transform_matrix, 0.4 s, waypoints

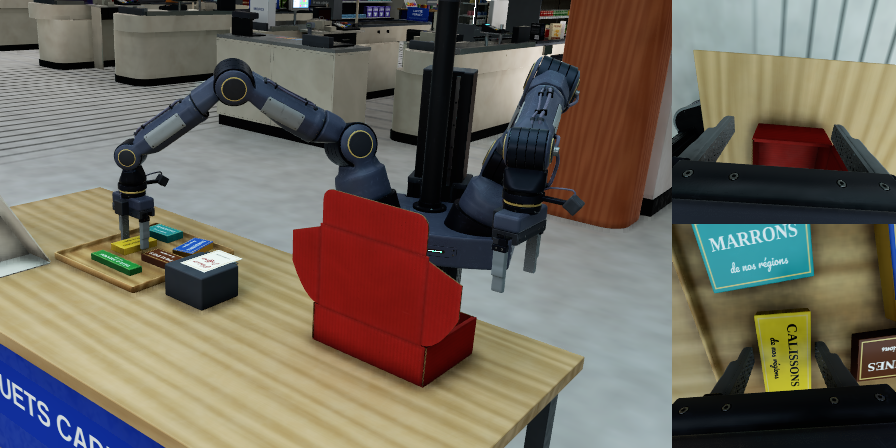R 310 -685 25, 0 1 -100, 36 93 1, 69. L 607 268 215, 0 3 -100, 93 -36 -1, 110. Base. Camera 1849 322 702, -90 -28 -32, -31 95 5
right matrix: -0.933 0.360 0.001 0.310 0.360 0.933 0.008 -0.685 0.002 0.008 -1.000 0.025; gripper: 0.069
left matrix: 0.363 0.932 0.003 0.607 0.932 -0.363 0.028 0.268 0.027 -0.007 -1.000 0.215; gripper: 0.110
base: 0.000 0.000 0.000

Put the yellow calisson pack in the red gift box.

right matrix: -0.933 0.361 0.003 0.311 0.361 0.933 0.006 -0.684 -0.001 0.006 -1.000 0.019; gripper: 0.041
left matrix: 0.363 0.932 0.003 0.607 0.932 -0.362 0.026 0.268 0.026 -0.007 -1.000 0.215
